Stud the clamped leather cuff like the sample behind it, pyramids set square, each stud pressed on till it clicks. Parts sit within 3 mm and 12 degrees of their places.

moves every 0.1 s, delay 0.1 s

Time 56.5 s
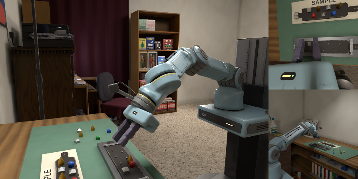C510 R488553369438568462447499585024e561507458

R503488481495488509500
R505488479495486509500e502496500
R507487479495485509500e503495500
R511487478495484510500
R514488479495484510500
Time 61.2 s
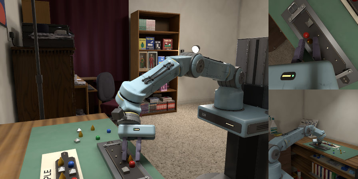C510 R494570376495574433400500508024e558511460

R500500500500500500476
hold
hold
hold
hold
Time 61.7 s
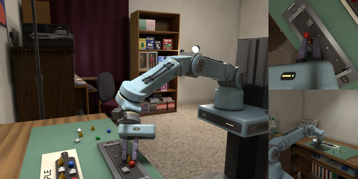C510 R494570376495574433400500508015e558510460

hold
hold
hold
R498494500500504500500
R496488499500508500500
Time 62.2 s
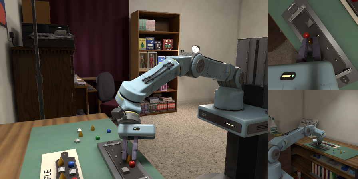C510 R494570376494574433400500509015e558510460

R493489497500512500500
R490495497500515500500
R489500496500515500500
R490501497500514500500
R494502498500509500500
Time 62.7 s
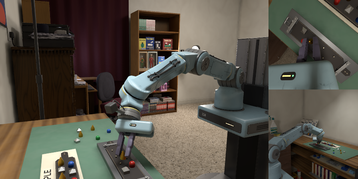C510 R489566375478574436405500532015e562507457

R498500499
R499500500
hold
hold
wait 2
R500503500
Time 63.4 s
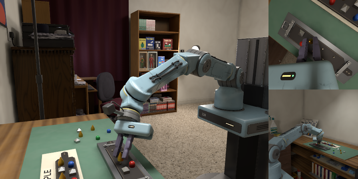C510 R488567374475574437407500537015e563508455

R500506501
R499506501
R500505500
R500505500
R500504500
